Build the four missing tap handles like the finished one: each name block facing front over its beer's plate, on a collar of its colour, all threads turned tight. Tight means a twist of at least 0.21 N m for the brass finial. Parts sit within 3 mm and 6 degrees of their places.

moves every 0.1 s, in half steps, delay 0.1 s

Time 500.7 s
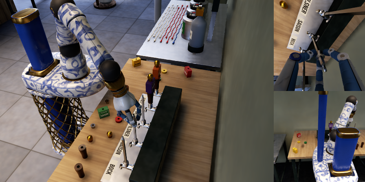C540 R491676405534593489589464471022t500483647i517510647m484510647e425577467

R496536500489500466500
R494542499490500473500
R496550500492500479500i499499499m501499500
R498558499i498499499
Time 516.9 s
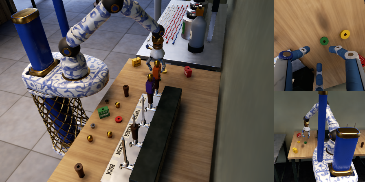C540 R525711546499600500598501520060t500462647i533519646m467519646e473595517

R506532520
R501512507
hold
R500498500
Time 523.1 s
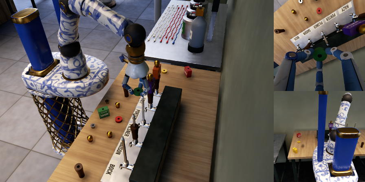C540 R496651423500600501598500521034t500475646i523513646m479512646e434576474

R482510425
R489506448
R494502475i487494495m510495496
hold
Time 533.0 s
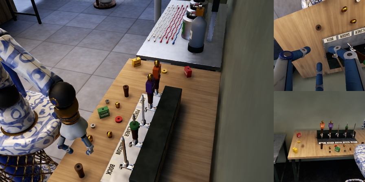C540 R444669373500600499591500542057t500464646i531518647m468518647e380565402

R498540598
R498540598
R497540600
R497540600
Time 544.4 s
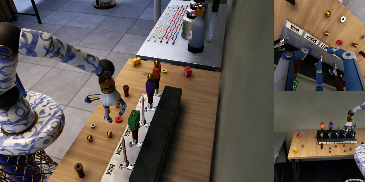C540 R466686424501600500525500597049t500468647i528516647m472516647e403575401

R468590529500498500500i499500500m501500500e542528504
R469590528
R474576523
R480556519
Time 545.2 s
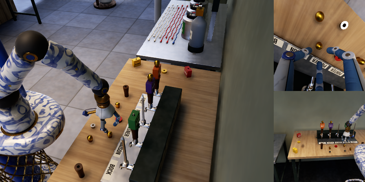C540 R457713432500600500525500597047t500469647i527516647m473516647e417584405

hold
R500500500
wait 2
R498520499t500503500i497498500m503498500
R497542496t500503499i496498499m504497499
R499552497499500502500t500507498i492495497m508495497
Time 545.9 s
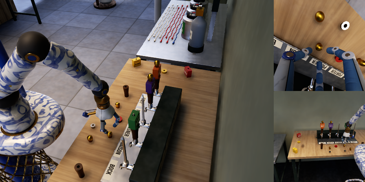C540 R457716432501600500524500597044t500470647i526515647m474515647e418585406

R500552500t500501500i498499500m502499500
R500542500t500504499i496497499m504498499
R500528500t500498501i503501501m497502501
hold
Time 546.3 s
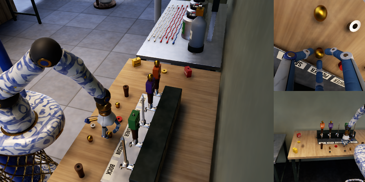C540 R456726432499600500524500597034t500474646i521512646m479513646e425591408

R500502500i503502501
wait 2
Rt500502500i498499500m501499500
Rt500505500i496498500m503498500
hold
Rt500505500i496498500m503498500
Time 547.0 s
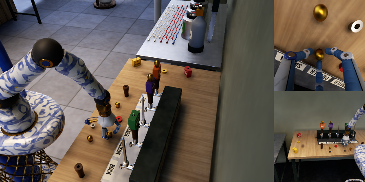C540 R456727432500600500524500597037t500474646i523513646m477513646e426592409

Rt500504500i496498500m503498500
Rt500504500i496498500m503498500
Rt500504500i496498500m503498500
Rt500499500i496497500m503498500
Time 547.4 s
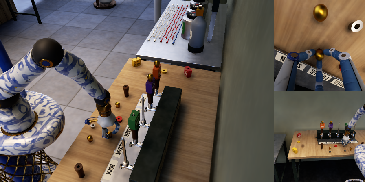C540 R456727432500600500524500597027t500479647i518511646m480511646e426592409

Rt500501500i500499500m499500500
Rt500504498i496497497m504498498
Rt500508497i492495496m508496497
Rt500510496i489494494m511494495
R500496500
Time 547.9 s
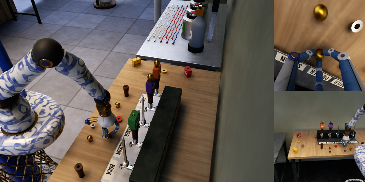C540 R456727432500600500524500597024t500481646i517510646m482510646e426592409

R500480500
R503458499500498500500t500505498i493496497m506496497
R510434494500492500500
R518416486500486500500t500506498m507496497
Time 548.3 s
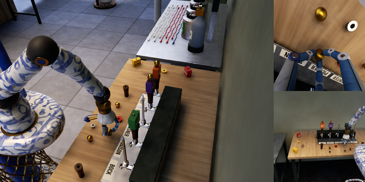C540 R457718431500600500522500598023t500481646i516510646m482510646e421587406

R523410480500482500500t500507497i492495496m508495496
R526410477500480500500t500508497i491494496m509494496
R528408478502478501500t500508496i490494495m510494495
R530408479502478501500
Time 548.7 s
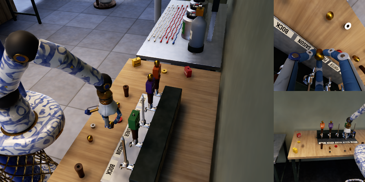C540 R462701427500600500509500600023t500481646i516510646m482510646e413581400

R531410477500478500500
R529410476500478500500
R528410478500480500500
R528410478500480500500
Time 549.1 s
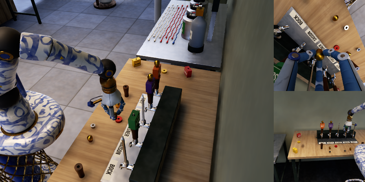C540 R469680422500600500492500600023t500481646i516510646m482510646e404577397

R531410477500478500500
R532412475500478500500
R537416473500478500500
R544426468498478499500
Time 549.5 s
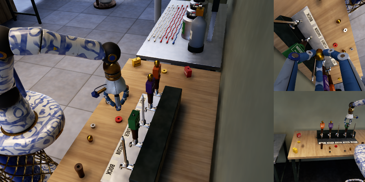C540 R476660417500600501476499597023t500481646i516510646m482510646e400575396

R555450458498480499500
R563472450500482500500
R555488458500484500500
R539496470498490499500
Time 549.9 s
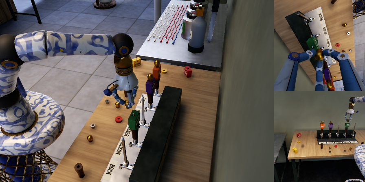C540 R488650408500600501461499592023t500481646i516510646m482510646e407580392

R518498484498496499500
hold
R500500500
hold
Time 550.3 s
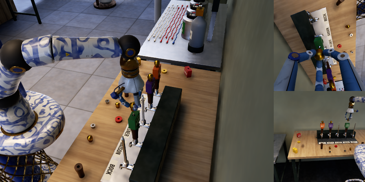C540 R492650405500600500458500591023t500481646i516510646m482510646e412584391

hold
R499514502e502506492
R499526502
R500528500
R500522500
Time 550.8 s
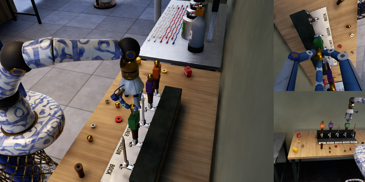C540 R492654405500600500458500591023t500481646i516510646m482510646e412585390

R498516499
R498512499
hold
R500510500
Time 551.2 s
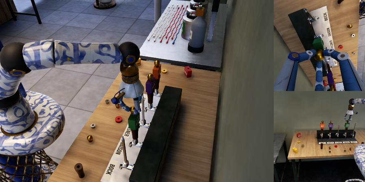C540 R492656405501600500458500591023t500481646i516510645m482510645e412585390

hold
hold
hold
R498508499
R498504499
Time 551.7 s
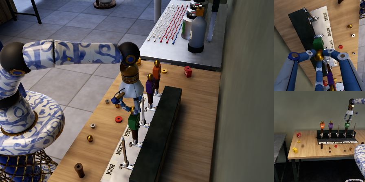C540 R492657405501600500458500591022t500481645i516509645m482510645e412585390

R502500501
R501496503
R501498503
R499500502
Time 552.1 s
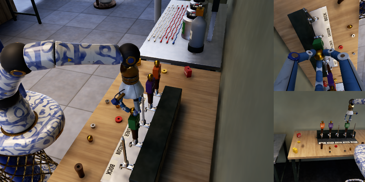C540 R492657405500600500458500591023t500481646i516509646m482510645e412586389

R499504502
hold
R500506500
hold
R500504500501500503500
R500502500
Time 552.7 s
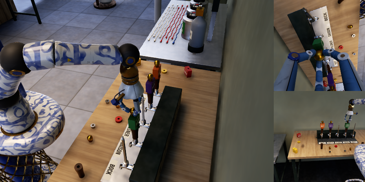C540 R492658405500600500458500591023t500481646i516509646m482510645e412585389

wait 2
R500500500
hold
R497500501
R499498502
R501496503t500508497i491496496
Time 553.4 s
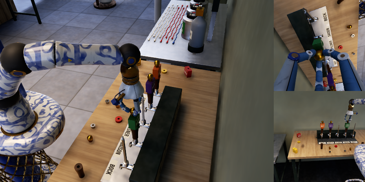C540 R492657405499600500458499591023t500481646i516509646m482510645e413586389

R499498502
R499502502
R499504502
R500504500
R500504500
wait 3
R502500501
R504500502
R503500499
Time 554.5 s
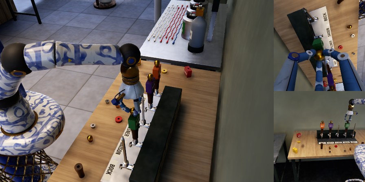C540 R492658405499600500458499591023t500481646i516509646m482510645e413586389

R501498498
R500498500
R500500500
R500502500
R500504500
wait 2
R501502498
R499500497
R497500496
R496498500
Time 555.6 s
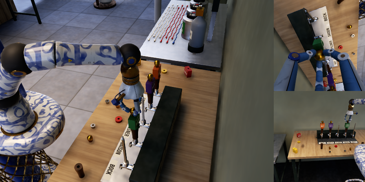C540 R492658405499600500458499591023t500481646i516510646m482510646e413586389

hold
R499500497
hold
R499502497
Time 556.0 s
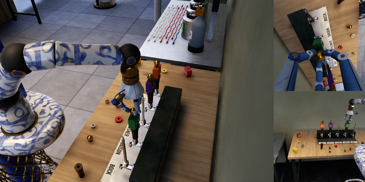C540 R492658404499600501458499591023t500482646i516510646m482510646e412586389

R499504497
R501504498
R498504499
R496502500i491494496m511494495
R496500503
R498500499
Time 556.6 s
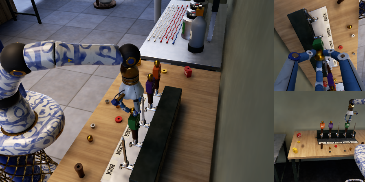C540 R492658405499600500458499591023t500482646i516510646m481510646e412585389

R499502497
hold
R501504498
R500506500
R498504499
R498502504
R500502500
hold
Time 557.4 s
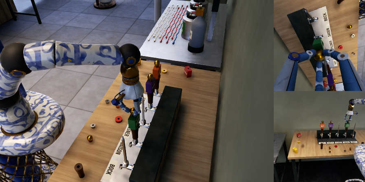C540 R492658405499600500458499591023t500481646i516509646m482510645e412586389

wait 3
R502502501
R503498504
R502500505
R502498505
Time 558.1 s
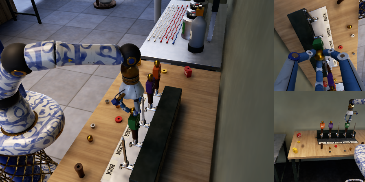C540 R492658405499600500458499591023t500481646i517509646m482510645e413586390

R504496502
R503498499
R503500499
R502502501
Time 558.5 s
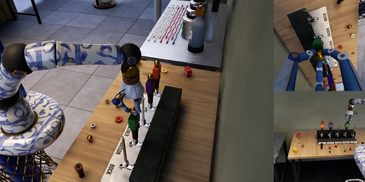C540 R492658405499600500458499591023t500481646i517509646m483510645e413586390

R500504500
hold
R504504502
R504502502m509493495
R503500499
hold
R501502498
hold
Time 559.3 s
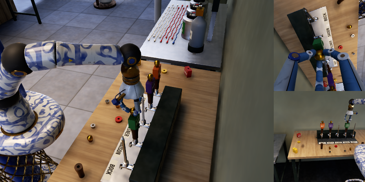C540 R492658405499600500458499591023t500481646i517510646m482510645e413586390

R501504498
hold
R503502499
R504500497i489495495
R504500495
R504498495
R499498497
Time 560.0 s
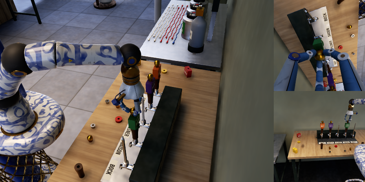C540 R492658404499600501458499591023t500482646i517510646m482511645e413586390

R498500499
R500502500
hold
R501504498
hold
R500500496
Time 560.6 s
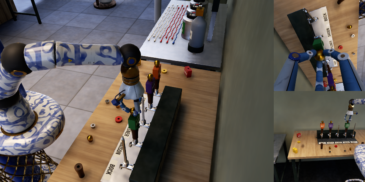C540 R492658404499600500458499591023t500482646i516510646m482511645e413586389

R498500495
hold
R497498496
hold
R498500499
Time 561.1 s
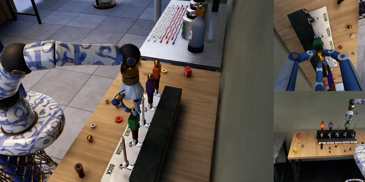C540 R492658404499600501458499591023t500482646i515511646m481511646e412586389

hold
R500502500
R500504500
R499504497
R497502496
R494500499
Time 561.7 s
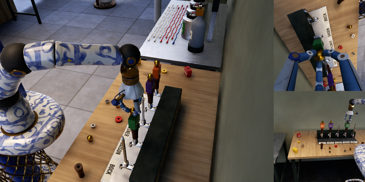C540 R492658404499600501458499591023t500482646i515511646m481510645e412586389

R498500499
R500500500i492494496m512495495
R500502500
hold
R500504500
R498504499
R496500503
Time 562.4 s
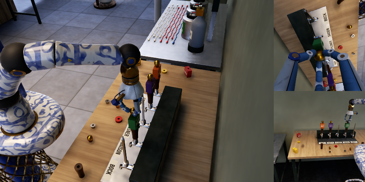C540 R492658404499600500458499591023t500482646i515510646m481510645e412585390

R497500501
R500502500500500500500
hold
R500504500
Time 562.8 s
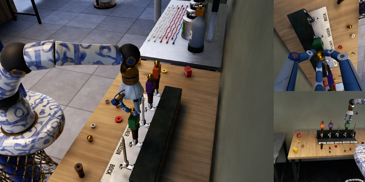C540 R492658404499600500458500591023t500481646i515510646m481510645e412585390

hold
R497504501
R497502505
R496500505
R495498506t499507497i492494496m513496495
R499498506
R500498504
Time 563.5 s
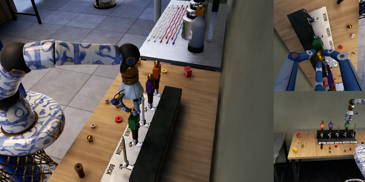C540 R491658405500600500459500591023t500480646i515509646m481509645e412585390

R501500503
R501502503
hold
R498504504
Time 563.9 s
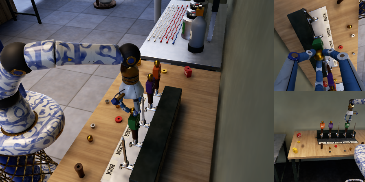C540 R492658405499600500459500591023t500480646i516508646m482510645e413585390

R497502505
R501500507
R502500505t499509497i492497496m511496495
R501500503
R501502503
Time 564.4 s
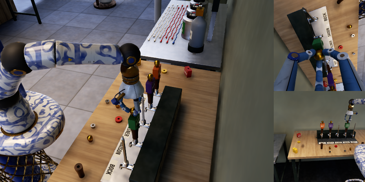C540 R492658405499600500459500591023t500480646i517508646m483510645e413585390

R501502503
R501504503
R500502504
R502500505
R503500504i490497496m510494495
hold
R502502501
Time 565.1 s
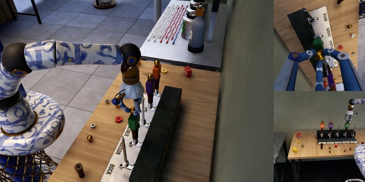C540 R492658405499600500459500591023t500481646i517509646m483510645e413586390

R502504501
R501504503
R503502504t499508497m509494496
R503500504
hold
R502502501
hold
R502504501
Rm510492495
R504500502
Rm509493496
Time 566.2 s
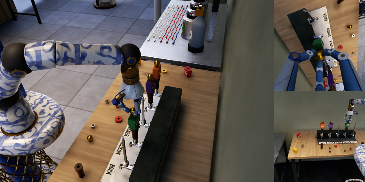C540 R492658405499600500458500591023t500481646i517510646m483511645e413586390

R501500503
R499502502
Ri489497496m510492495
R502504501
R504502502
R505500503m509493496
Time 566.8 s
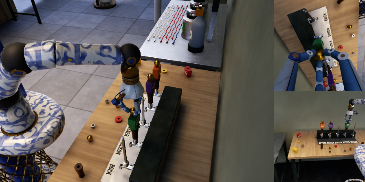C540 R492658405499600500458500591023t500481646i517510646m483510646e413586390

R504500502m510492495
R502502501
R500502500
R500504500
Rm508493496
R502502501
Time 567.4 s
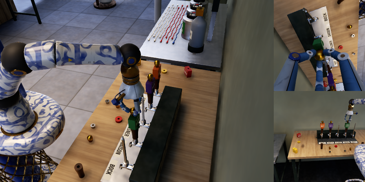C540 R492658405499600500458500591023t500482646i517510646m483510646e413586390

R504500500
R507498499m509492495
hold
R504500500
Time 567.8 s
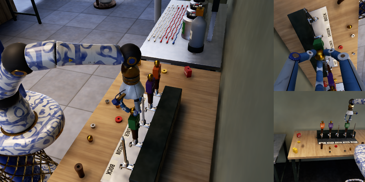C540 R492657404499600500458499591023t500482646i517511647m483511646e413586390

R504500500
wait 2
R504500500501516498500i488496495m509491495
R504500500501544498500
R504502500500570500500
R506500501500592500500
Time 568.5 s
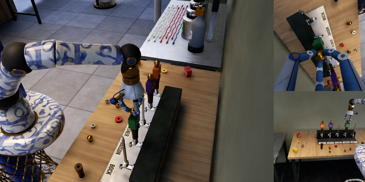C540 R492658404499600501473499596023t500482646i517511647m483511646e413585391

R506500501500602500500
R506502501500604500500
R507502499500606500500
R507500499500606500500
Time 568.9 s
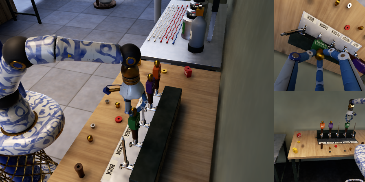C540 R492658405499600501544500590023t500481646i518510647m484511646e413583396

R507500499500606500500
R505500498500606500500
R505502498500606500500i487499495m507493496
R505502498500606500500
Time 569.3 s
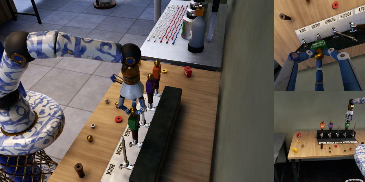C540 R492658405499600501595501530023t500480647i518508646m483509645e413581401

R505500498500606500500
R505500498500604500500
R505500498498604499500
R504500497498606499500
